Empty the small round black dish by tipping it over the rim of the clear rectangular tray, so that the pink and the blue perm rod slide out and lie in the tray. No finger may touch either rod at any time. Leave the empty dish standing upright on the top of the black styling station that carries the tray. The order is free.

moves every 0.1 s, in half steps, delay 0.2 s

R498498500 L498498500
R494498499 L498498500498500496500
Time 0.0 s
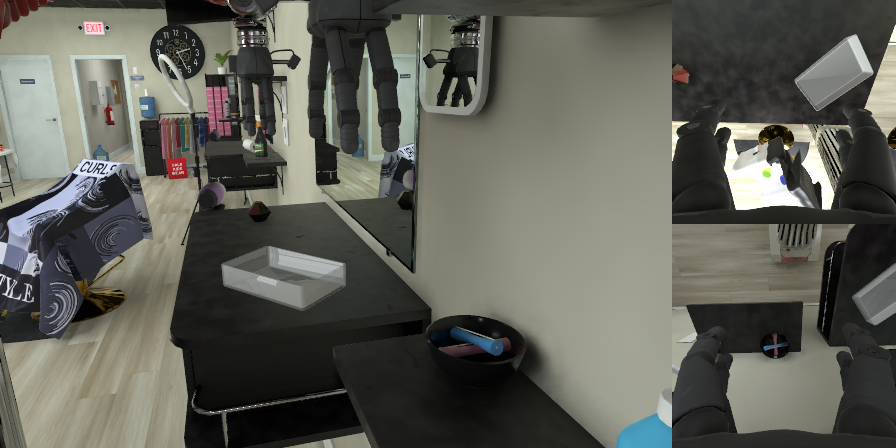C516 R503509371500600500476500597126t518426647i518574647m482574647r482426647e469450296 L461516492500600500524500403126t518574647i518426647m482426647r482574647e383433499

R488496497 L498498498497498492500
R477496493 L494496495492496481500
R463496490 L495496491487496470500
R450496483 L495498489484494460500
R442496474 L497500488481490454500
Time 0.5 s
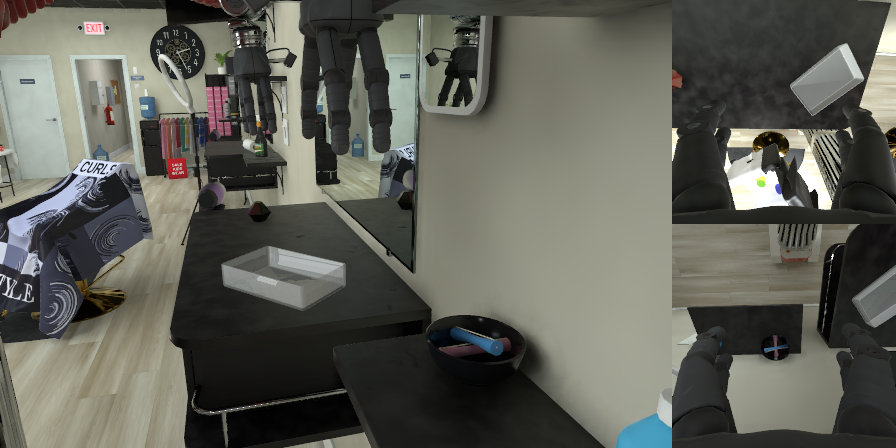C516 R499509370500600500476500597126t518426647i518574647m482574647r482426647e469450294 L462516491513599495525491404126t518574647i518426647m482426647r482574647e375436504

R440498463 L500502486479488449500
R443498454 L502502482479488449500
R450498442 L504504480481488452500
R455498431 L509506477483488452500
R464496422 L513506475483488452500
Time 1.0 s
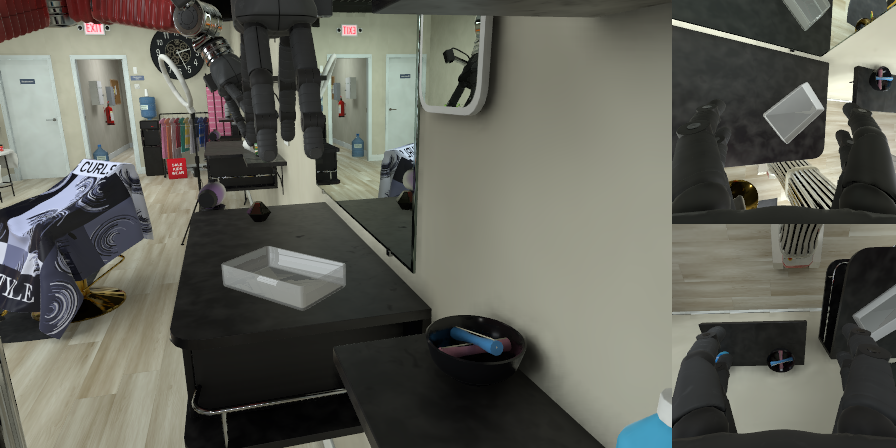C516 R486509361500600500476500597126t518426647i518574647m482574647r482426647e466449283 L463516487552583483525465410126t518574647i518426647m482426647r482574647e355452512

R475496415 L515508471485486454500
R484498408 L517510472486484458500e467618490
R492498407 L519510472488486462500e484596484
R500498409 L522512468490488465500e493628471
R503498418 L528512467491488467500
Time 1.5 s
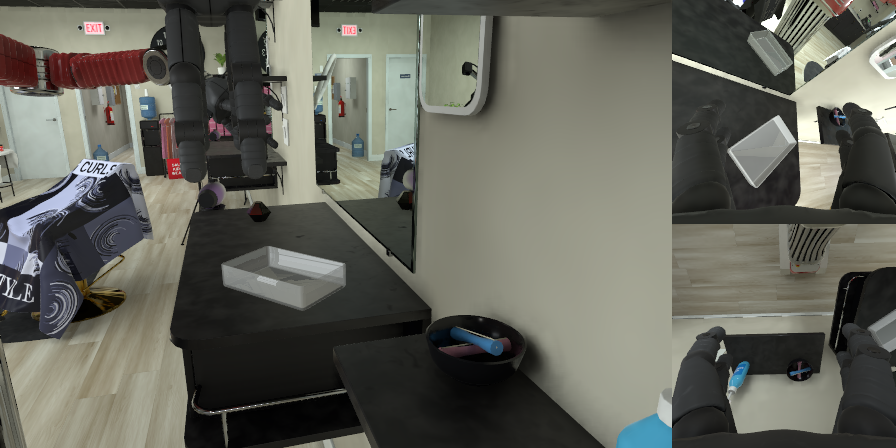C516 R479509339500600500476500597126t518426647i518574647m482574647r482426647e456452262 L468518480584552482517444419126t518574647i518426647m482426647r482574647e341487514

R505498432 L532514463495486471500
R508498443 L539518458497486475500
R506498458 L546520447500488480500
R505498472e485502486 L557526436506490483500
R501498486e491496493 L566530425511492489500
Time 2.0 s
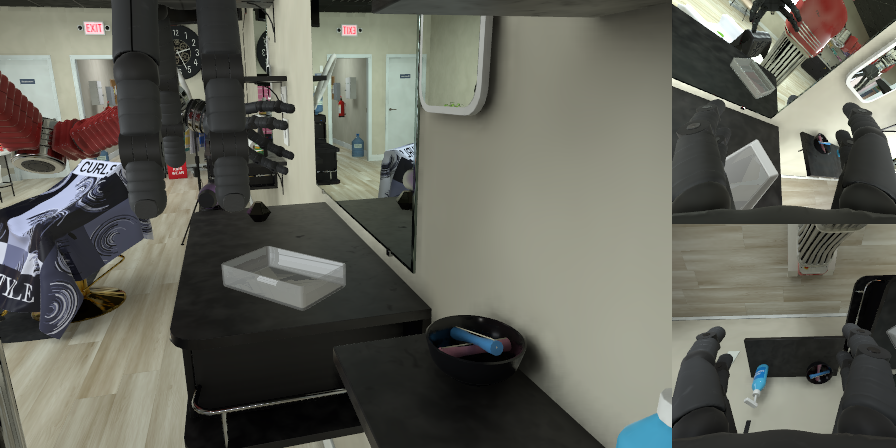C516 R480509318500600500476500597126t518426647i518574647m482574647r482426647e444459245 L479523468596525491510436424126t518574647i518426647m482426647r482574647e347531497

L573532415516496500500
R500498500 L576532410521500508500e604558413
L576532408525502515500e605540417
L575532403526504521500e612516432
L571530403527508525500
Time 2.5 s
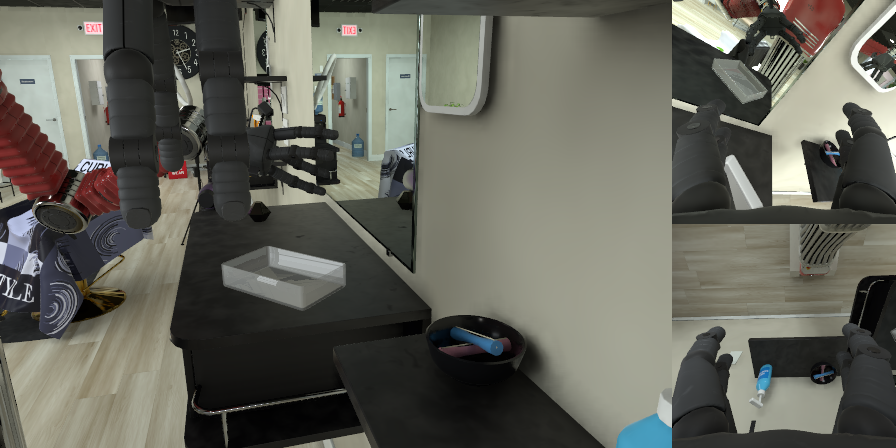C516 R481509317500600500476500597126t518426647i518574647m482574647r482426647e443458244 L497531448597526497512447416126t518574647i518426647m482426647r482574647e367549477

L565530402527510527500
L561528402527510529500e609474443
L559526398525510529500e607464439
L556524393525512529500e602458429
L550524391523512529500e591456419
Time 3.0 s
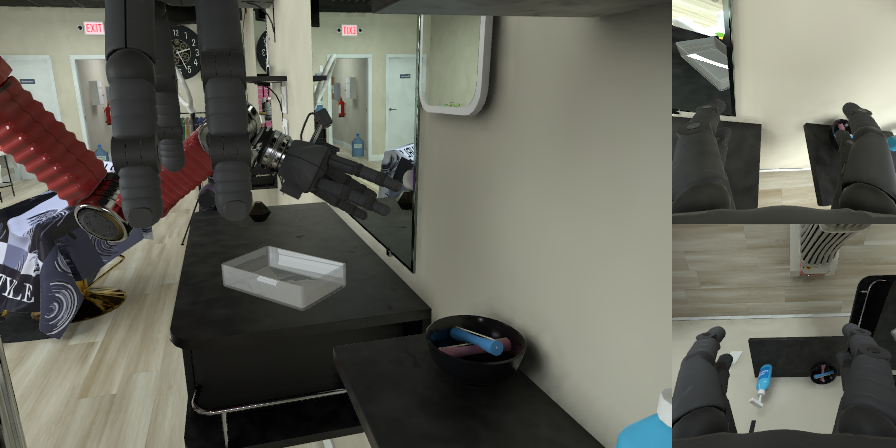C516 R481509317500600500476500597126t518426647i518574647m482574647r482426647e443458244 L516540421587549500515474405126t518574647i518426647m482426647r482574647e398548460

L546522388519510526500e582454412
L540520388516508522500e570452409
L534516391512508517500e556452409
L525512400509508513500e546452425
L517510413507506509500e535458437
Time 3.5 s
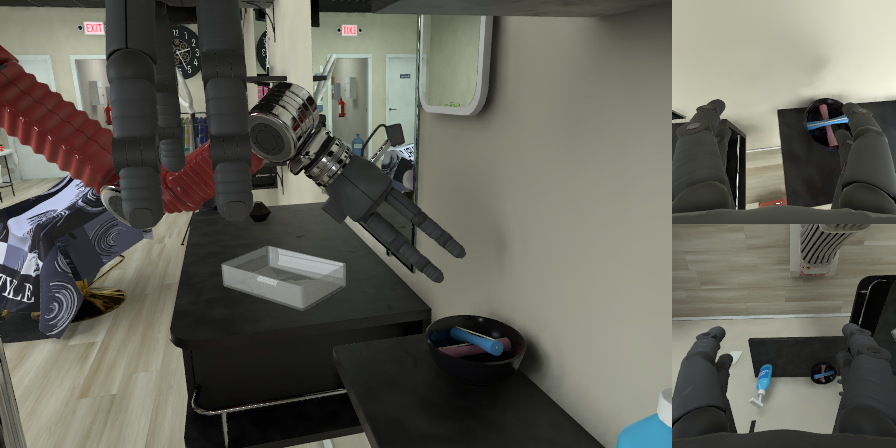C516 R481509317500600500476500597126t518426647i518574647m482574647r482426647e443458244 L529548392574568504510495401126t518574647i518426647m482426647r482574647e422536438

L509508433e521472450
L505504450500502502500
L501502468
L500498478500502500500
L499498488
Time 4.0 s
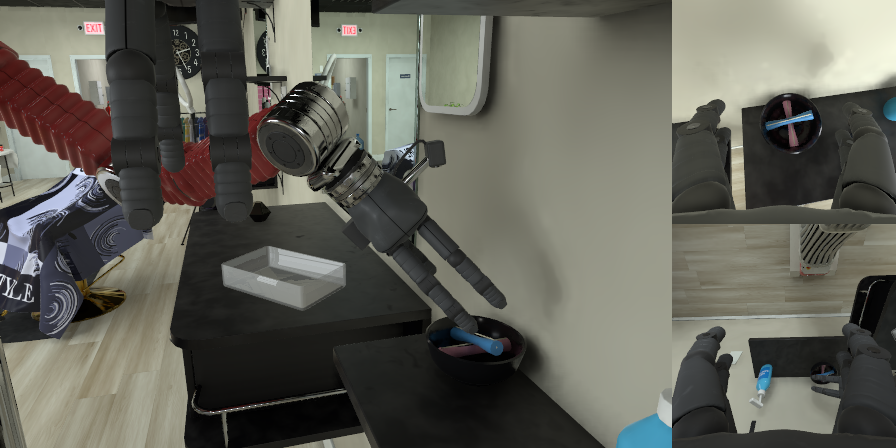C516 R481509317500600500476500597126t518426647i518574647m482574647r482426647e443458244 L533551373569572504506500400126t518574647i518426647m482426647r482574647e430527421

hold
L498498498
hold
hold
hold
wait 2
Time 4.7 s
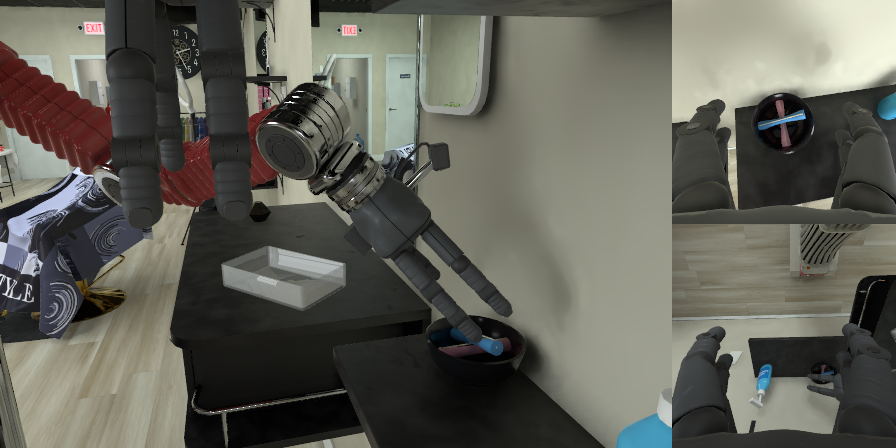C516 R481509317500600500476500597126t518426647i518574647m482574647r482426647e443458244 L534551370569572504506500400126t518574647i518426647m482426647r482574647e430526419

R496494500 L498494502
hold
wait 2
L502504500
L506516501
L512532501
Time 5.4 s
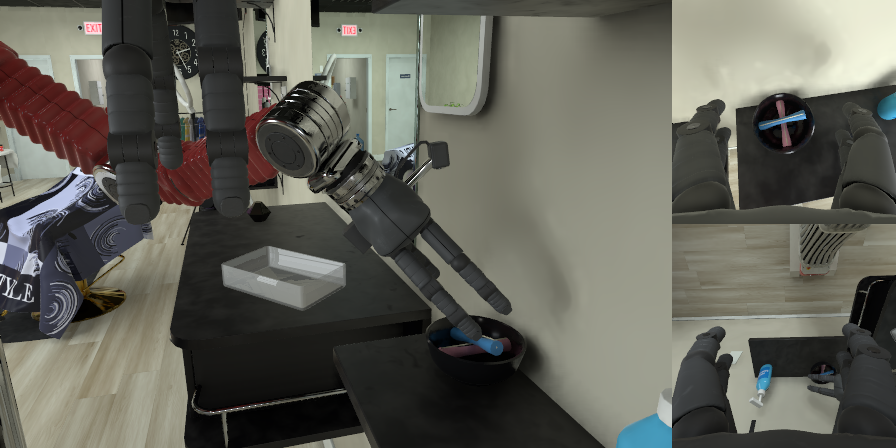C516 R480509317500600500476500597126t518426647i518574647m482574647r482426647e443458244 L534551370569572504506500400126t518574647i518426647m482426647r482574647e430526419

L516546502
L514554501
L510554499t500498500i500502500m500502500r500498500
L506544499t500495500i500505500m500505500r500495500
L502534500t500492500i500508500m500508500r500492500
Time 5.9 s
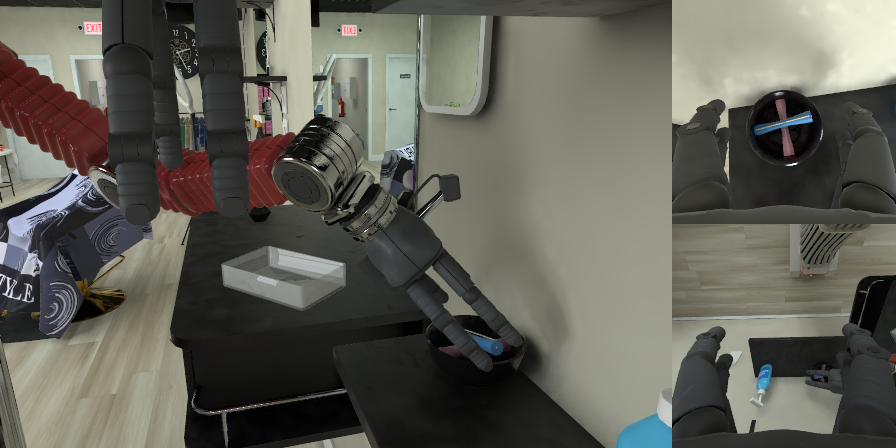C516 R480509317500600500476500597126t518426647i518574647m482574647r482426647e443458244 L537563371569572504506500400126t518574647i518426647m482426647r482574647e430526415

L500524500t500490500i500510500m500510500r500490500
L498514500t500497501i500504501m500504501r500496501
L498504500t500490502i500517503m500517503r500483503
Lt500502499i500501499m500501499r500499499
Lt500500498i500500498m500500498r500500498
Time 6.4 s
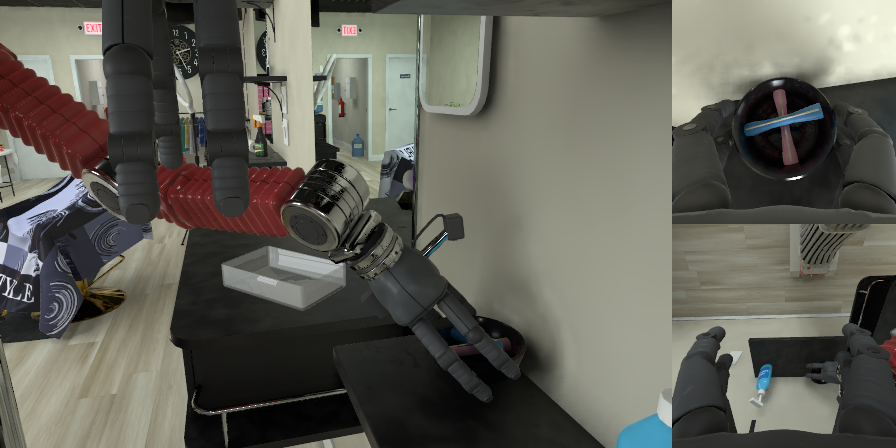C516 R480509317500600500476500597126t518426647i518574647m482574647r482426647e443458244 L538571371569572504506500400111t518564647i518437647m482437647r482563647e429527414

Lt500501500i500501500m500500499r500500499
Lt500486502i500519501m500519501r500481501
Lt500499500i500498500m500498500r500502500
Lt500500499i500495499m500497499r500503499
Lt500498500i500502500m500500499r500499499
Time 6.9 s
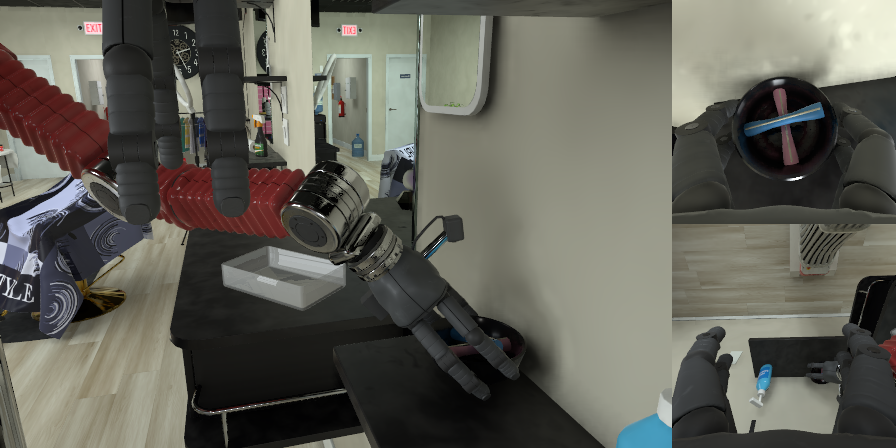C516 R480509317500600500476500597126t518426647i518574647m482574647r482426647e443458244 L538570371569572504506500400099t518560648i518444648m482447648r482553648e429527414

Lt500492501i500511501m500512500r500488500
Lt500488501i500517501m500518500r500483500
Li500517501r500486500
Lt500489501
L496494500
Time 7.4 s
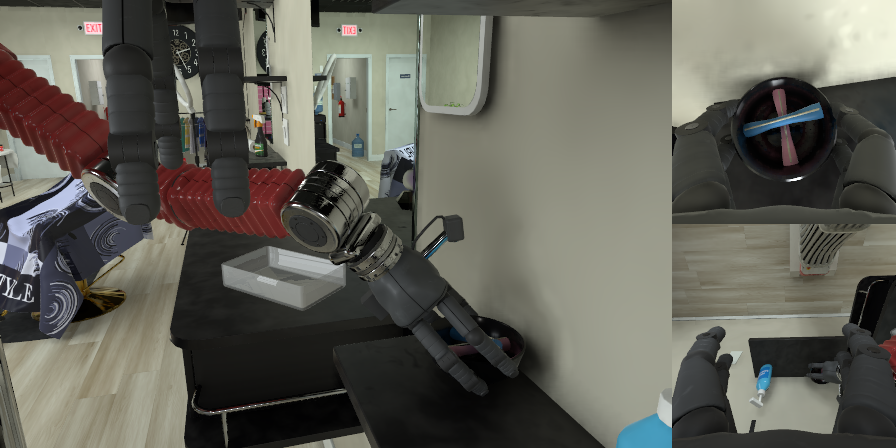C516 R480509317500600500476500597126t518426647i518574647m482574647r482426647e443458244 L538570371569572504506500400098t518558647i518444647m482450647r482550647e429527414

L492490501
L485484504e498508520
L476480514
L465474528
L453474543500502500500
L446474557500506500500
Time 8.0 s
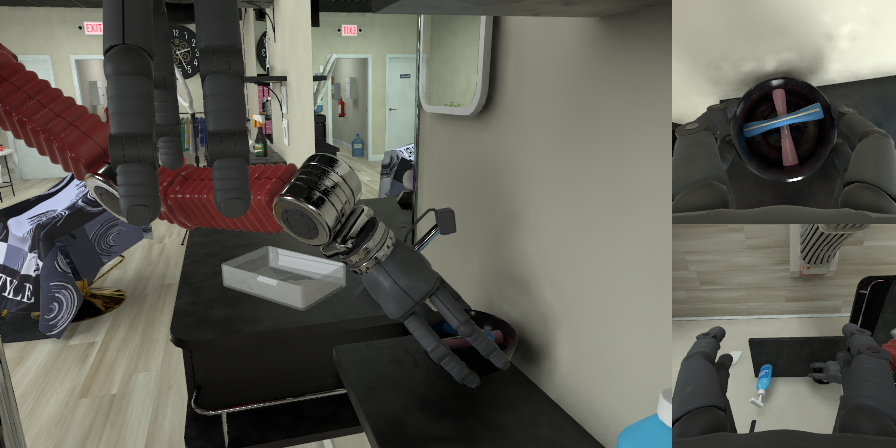C516 R481509317500600500476500597126t518426647i518574647m482574647r482426647e443458244 L535568373570572504506500400094t519557647i518446648m482453647r482548647e427531420

L443478566500508500500t500490500i500513500m500509500r500491500e465536587
L440480576500510500500
L437484582500514500500
L436486586500514500500
L436486586500516502500e447512599
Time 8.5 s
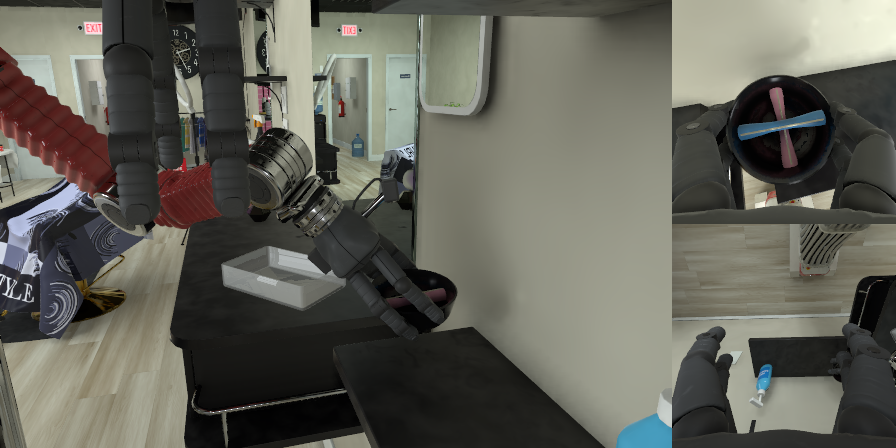C516 R481509317500600500476500597126t518426647i518574647m482574647r482426647e443458244 L520562389570572499498500400094t519557647i518446647m482453647r482548647e416541443

L438488586500516502500e445502603
L440490586500516500500e439496598
L438490590500516500500e431492597
L436492590500518500500e427484597
L438492588500518500500e426474593
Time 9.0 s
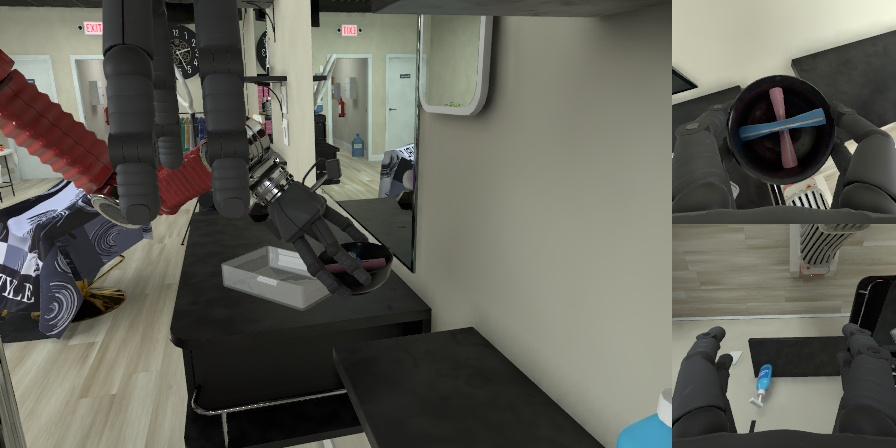C516 R481509317500600500476500597126t518426647i518574647m482574647r482426647e443458244 L503560412569572489484500401094t519557647i518446647m482453647r482548647e399542470

L440492588500518500500e422464588
L441494584500518500500e421456584
L441498584500520500500
R498498498 L440498586500520500500
L438498586500520500500
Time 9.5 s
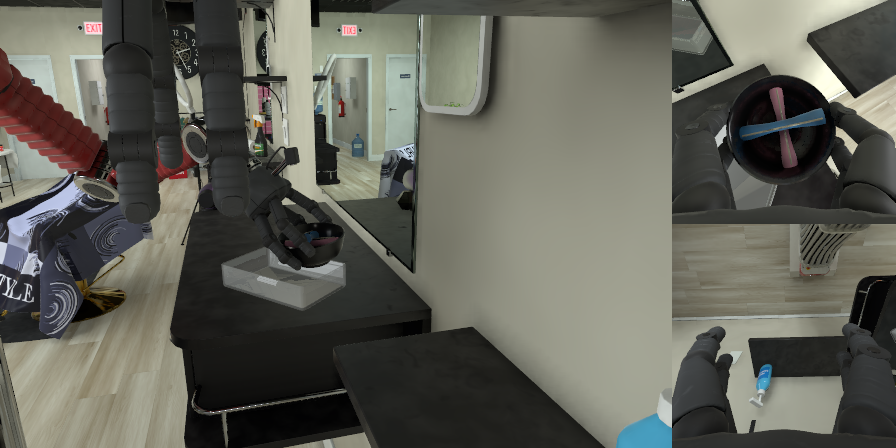C516 R480509317500600500476500597126t518426647i518574647m482574647r482426647e443458244 L488559433566572478469500405094t519557647i518446647m482453647r482548647e382535489

L441500580500520500500
L446500569500520500500
L456500558500516500500
L467502541500512500500
L479500528502508500500
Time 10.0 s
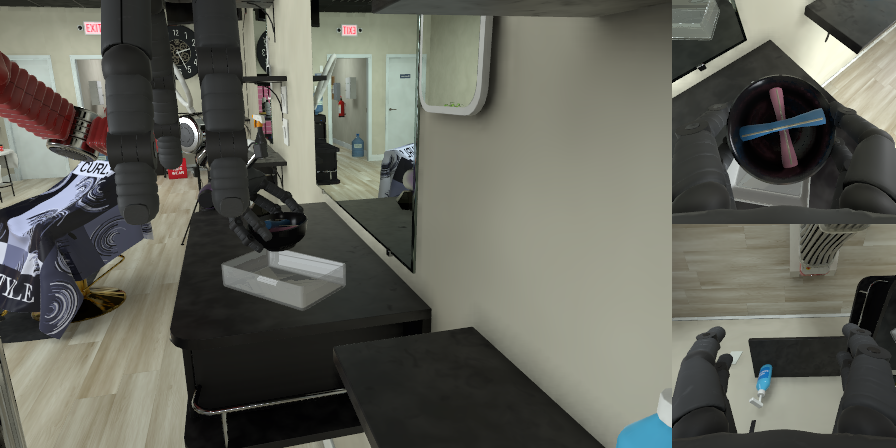C516 R480509317500600500476500597126t518426647i518574647m482574647r482426647e443458244 L471559456561572465450500413094t519557647i518446647m482453647r482548647e358514508

L486498515502506502500
L491498509500504502500
hold
L496498502
hold
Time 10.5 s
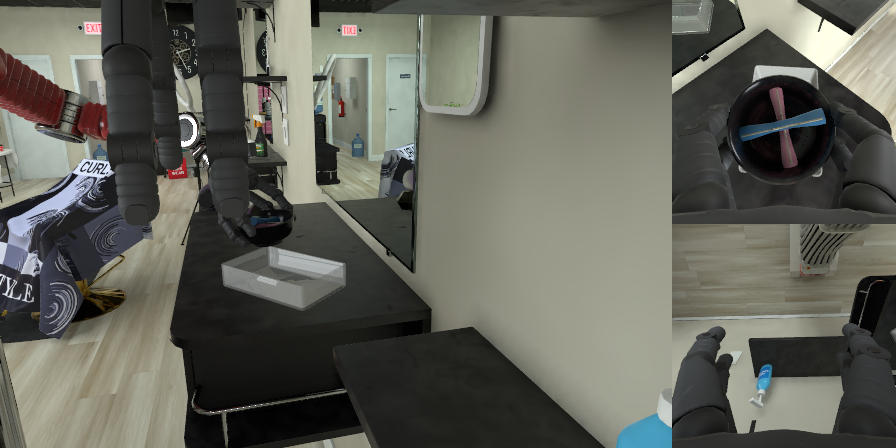C516 R480509317500600500476500597126t518426647i518574647m482574647r482426647e443458244 L467560461558572462445500417094t519557647i518446647m482453647r482548647e355509510

hold
hold
L498498500502500502500
L498500500505502509500
L498504500510502515500
L496506502516502522500
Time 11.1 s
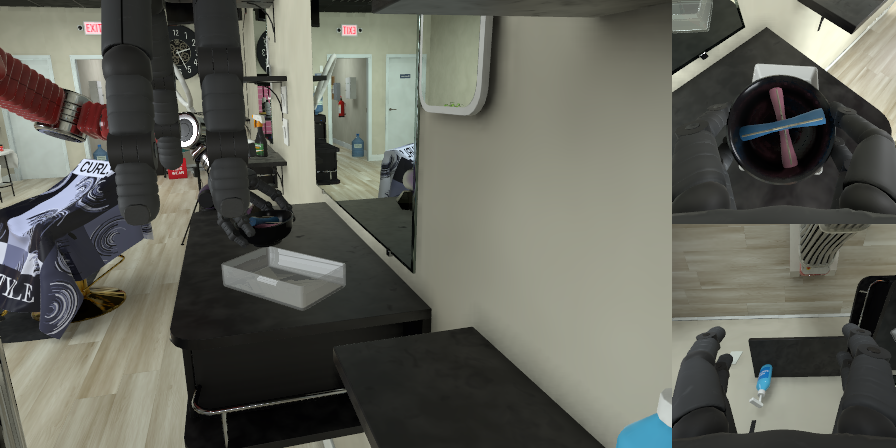C516 R480509317500600500476500597126t518426647i518574647m482574647r482426647e443458244 L466560462557573462445500417094t519557647i518446647m482453647r482548647e355509510

L494506501521502528500
L496504500525502533500
L500500498524502535500
L502494498524502535500
L502492496524500537500
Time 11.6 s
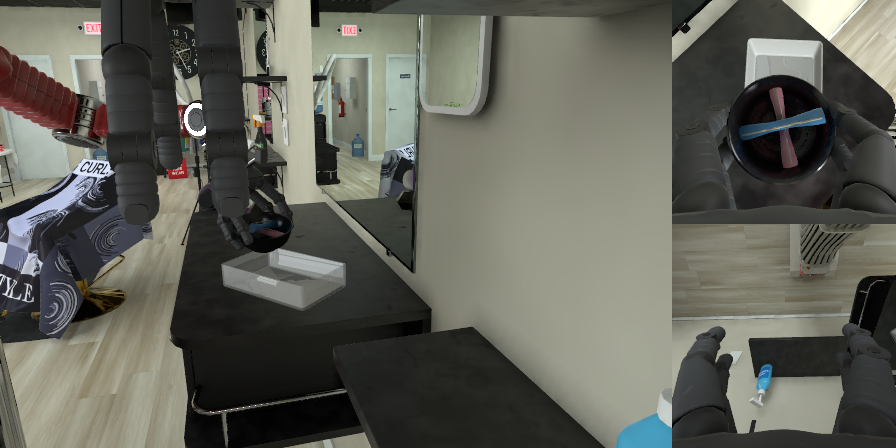C516 R480509317500600500476500597126t518426647i518574647m482574647r482426647e443458244 L465563462536590476443500418094t519557647i518446647m482453647r482548647e370514507

L500494498524500535500
L494496503526500535500
L485494508526500537500e567490477
L481492510524500535500e560474484
L479492512524500535500e555462490
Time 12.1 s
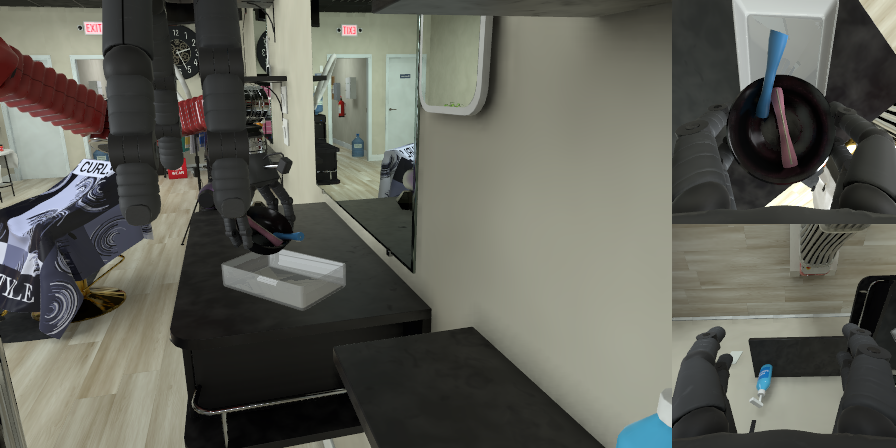C516 R480509317500600500476500597126t518426647i518574647m482574647r482426647e443458244 L464563463503600498443500418094t519557647i518446647m482453647r482548647e391515500

L479494512524498535500e556460488
L481496508525496533500e554462484
L487496505523496531500e555466478
L496494500519498530500e553472472
L503492494519496530500e566458463
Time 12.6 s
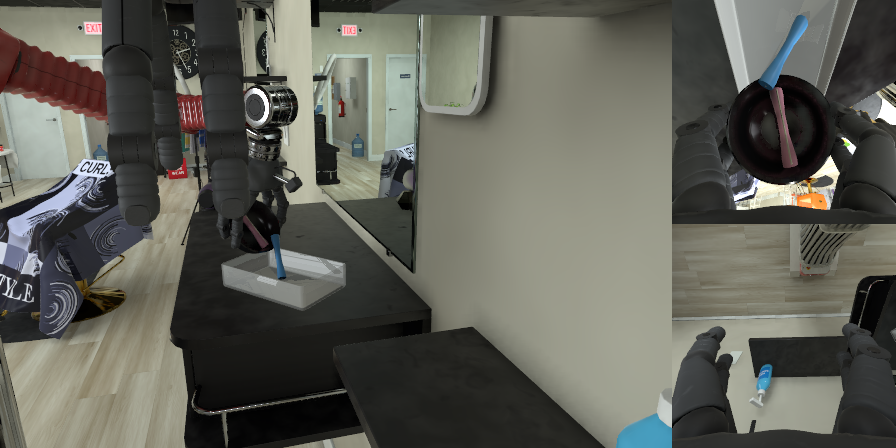C516 R480509317500600500476500597126t518426647i518574647m482574647r482426647e443458244 L458562466474595518444500417094t519557647i518446647m482453647r482548647e403507497

L509492491519496530500e573444456
L513490489521494530500e579442442
L515492488521494532500e576448430
L513492489517494528500e566458429
L511494491516496524500e556470430
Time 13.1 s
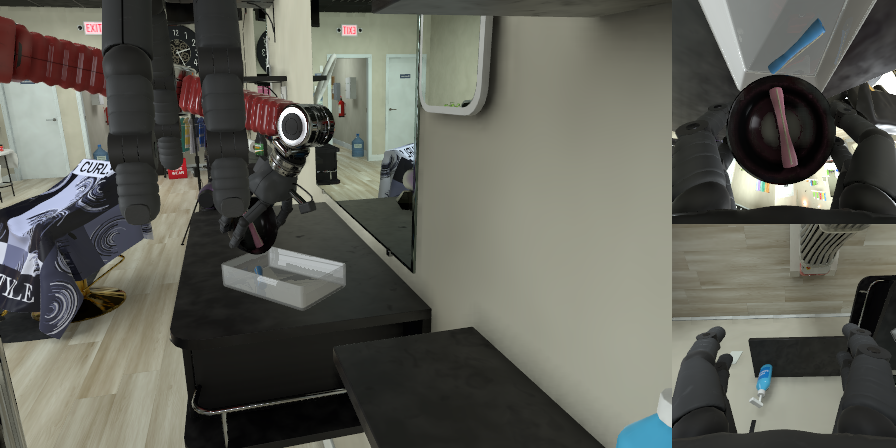C516 R480509317500600500476500597126t518426647i518574647m482574647r482426647e443458244 L459561466447579532447500415094t519557647i518446647m482453647r482548647e421495486

L509496493512496517500e538478442
L505496494507498513500e527488457
L502494498503500506500
L500498498502500502500t499489501i501513501m501509500r501491500e507496487
Li501513501m501509500r501491500e505494492
